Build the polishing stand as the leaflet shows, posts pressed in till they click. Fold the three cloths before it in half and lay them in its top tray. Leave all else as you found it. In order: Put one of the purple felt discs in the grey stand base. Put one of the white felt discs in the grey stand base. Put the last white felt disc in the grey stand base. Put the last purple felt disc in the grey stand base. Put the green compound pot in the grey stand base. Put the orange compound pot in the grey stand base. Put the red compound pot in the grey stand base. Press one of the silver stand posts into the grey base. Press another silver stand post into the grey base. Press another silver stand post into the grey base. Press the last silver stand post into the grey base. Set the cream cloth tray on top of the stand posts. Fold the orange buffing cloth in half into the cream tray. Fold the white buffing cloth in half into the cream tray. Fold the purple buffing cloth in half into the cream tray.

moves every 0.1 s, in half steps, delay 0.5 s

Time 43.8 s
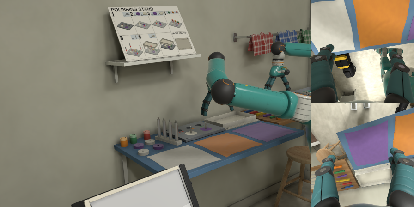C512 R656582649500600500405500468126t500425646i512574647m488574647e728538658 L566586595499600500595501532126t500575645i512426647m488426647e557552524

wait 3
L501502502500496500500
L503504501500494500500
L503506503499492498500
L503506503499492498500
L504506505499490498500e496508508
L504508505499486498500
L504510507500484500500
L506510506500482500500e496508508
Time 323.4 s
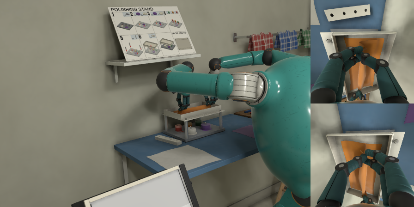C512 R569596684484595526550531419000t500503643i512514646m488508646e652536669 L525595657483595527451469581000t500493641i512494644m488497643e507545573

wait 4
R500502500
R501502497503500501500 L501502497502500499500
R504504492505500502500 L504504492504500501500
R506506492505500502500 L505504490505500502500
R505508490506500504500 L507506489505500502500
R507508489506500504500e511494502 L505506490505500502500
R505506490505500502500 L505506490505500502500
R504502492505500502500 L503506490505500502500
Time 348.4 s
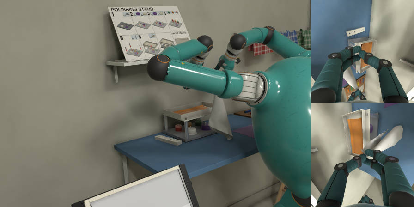C512 R572556632468579552542561433000t500502643i512515646m488508644e643506654 L530555605468579553459439567000t500501643i512490646m488489645e499525521

Lt500503502i500498501m500497501
Lm500498501
Lt500501500i500501500m500499500
Lt500496498i500503499m500503499
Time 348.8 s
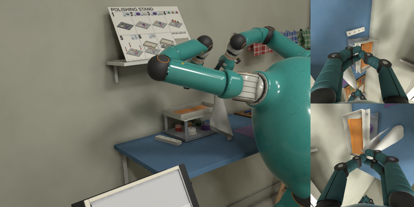C512 R572556632468579552542561433000t500502643i512515646m488508644e643506654 L530555605468579553459439567000t500499643i512490645m488490645e499525521

Lt500494496i500505498m500505498
Lt500494497
Lt500498499i500502499m500502499
Lt500503502i500498501m500497501
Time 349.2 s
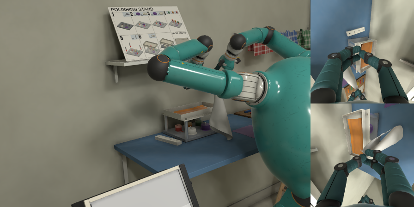C512 R572556632468579552542561433000t500502643i512515646m488508644e643506654 L530555605468579553459439567000t500501644i512489646m488488646e499525521

hold
Lt500502501m500498501
Lt500498499i500501499m500501500
Lt500494497i500504498m500505498
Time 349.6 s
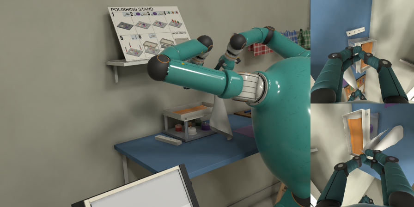C512 R572556632468579552542561433000t500502643i512515646m488508644e643506654 L530555605468579553459439567000t500499642i512491645m488490645e499525521

Lt500494497i500505498
Li500504499
Lt500501501i500499501m500499501
Lt500503501i500498501m500498501
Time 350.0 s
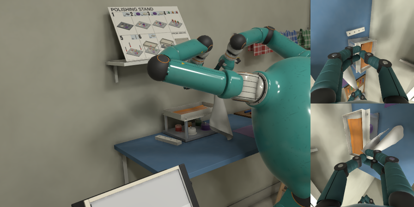C512 R572556632468579552542561433000t500502643i512515646m488508644e643506654 L530555605468579553459439567000t500502644i512489646m488488646e499525521

Lm500498501
Lt500501500i500500499m500499500
Lt500496498i500503499m500503499
Lt500494497i500505498m500504498
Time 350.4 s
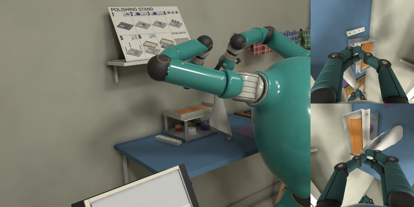C512 R572556632468579552542561433000t500502643i512515646m488508644e643506654 L530555605468579553459439567000t500499643i512491645m488490645e499525521

hold
Lt500498499i500502499m500502499
Lt500502501i500498501m500498501
hold
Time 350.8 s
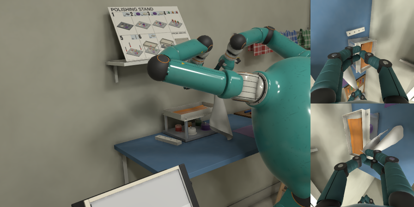C512 R572556632468579552542561433000t500502643i512515646m488508644e643506654 L530555605468579553459439567000t500502644i512490645m488489646e499525521

Lt500502501m500498501
Lt500499500i500501500m500499500
Lt500496498i500503499m500503499
Lt500494497i500505498m500505498
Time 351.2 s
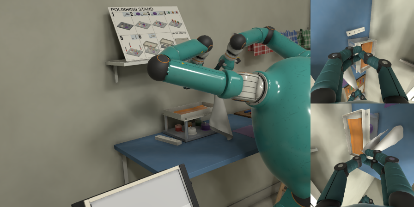C512 R572556632468579552542561433000t500502643i512515646m488508644e643506654 L530555605468579553459439567000t500500643i512491645m488490645e499525521

Li500504498
Lt500501500i500500499m500499500
Lt500503501i500498500m500498501
Li500498501m500498501
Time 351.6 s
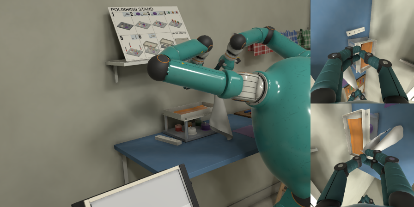C512 R572556632468579552542561433000t500502643i512515646m488508644e643506654 L530555605468579553459439567000t500501644i512490646m488488646e499525521

hold
Lt500498500i500501500m500501500
Lt500494497i500505498m500504498
hold
hold
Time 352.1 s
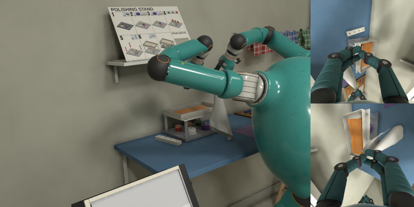C512 R572556632468579552542561433000t500502643i512515646m488508644e643506654 L530555605468579553459439567000t500501643i512490645m488489645e499525521

Lt500501500i500501500m500500501
Lt500503502i500498501m500498501
hold
hold
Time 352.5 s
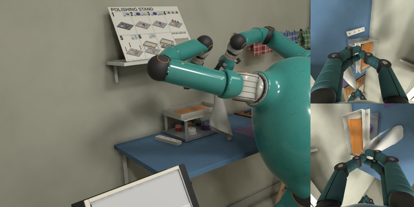C512 R572556632468579552542561433000t500502643i512515646m488508644e643506654 L530555605468579553459439567000t500499643i512490645m488490645e499525521

Lt500498499i500502499m500501499
Lt500494496i500505498m500504498
Lm500504498
hold
Lt500503502i500498501m500498501
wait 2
Lt500499500i500500499m500500501
Lt500495498i500503499m500503499
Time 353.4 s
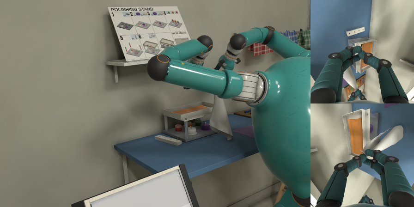C512 R572556632468579552542561433000t500502643i512515646m488508644e643506654 L530555605468579553459439567000t500499642i512491645m488490645e499525521

Lt500494496i500505498m500505498
Lt500495497m500504498
Lt500500499i500501500m500500499
Lt500503502i500498501m500498501
L500504500499500498500t500502501
L501510502500500494500
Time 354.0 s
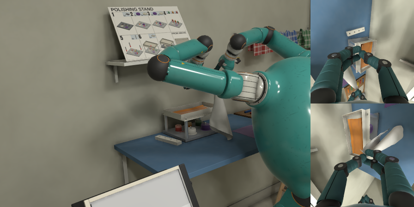C512 R572556632468579552542561433000t500502643i512515646m488508644e643506654 L530555605468579553459439567000t500500644i512490645m488489646e499525521

L501520504500502487500t500502500
L503528503498502482500t500505501m500501500
L503538503496504476500t500512502i500497501m500498501
L504544505496504470500t500509502i500500501m500501501
L504546505495504468500t500512501i500494501m500494501
L504548505495504468500t500503500i500499500m500499500
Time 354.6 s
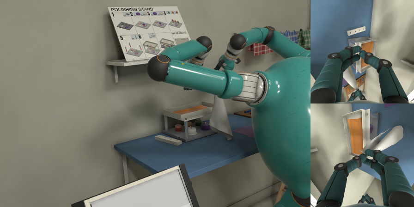C512 R572556632468579552542561433000t500502643i512515646m488508644e643506654 L530556605471580553457440568000t500501644i512489646m488488646e499526520

L504548507498504469500t500509500i500492500m500492500
L506548506498504469500t500501500i500499500m500499500
L506548506498504469500t500508500i500492500m500492500
L507548508498506469500t500501500i500499500m500499500
